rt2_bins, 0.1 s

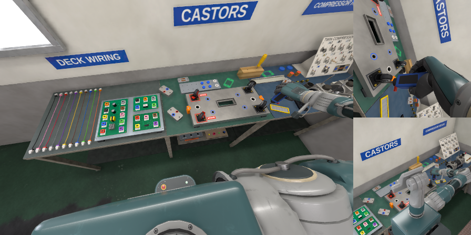R 454 -683 221, 38 -40 -83, 88 43 20, 35, tips 2 21 122, 21 68 125, 4 73 126, -12 78 121, -27 84 110. Base. Head -10 60. Camera 118 -20 747, 49 -8 -87, -17 -98 0

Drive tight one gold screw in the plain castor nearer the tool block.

0 128 128 128 128 127 130 202 128 128 128 128 128 128 128 128 128 128 128 128 128 128 128 128 128 128 128 128
